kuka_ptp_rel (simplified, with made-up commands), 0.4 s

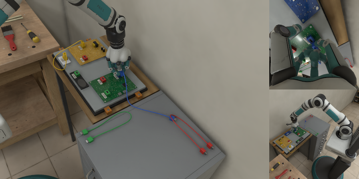R joints -4 54 84 -10 40 110, 682 12 68, 5 -11 -99, -15 -98 10, 55, tips 0 -65 147, 11 -1 145, -9 -15 107, 14 -19 84, -11 1 145. Torso joints 811. Base. Camera 124 -575 853, 50 44 -74, 71 -70 6

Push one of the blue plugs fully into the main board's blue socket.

PTP_REL {A1 -0.52, A2 -0.52, A3 -0.72, A4 -1.14, A5 2.13, A6 2.11}
GRIP(56.6)
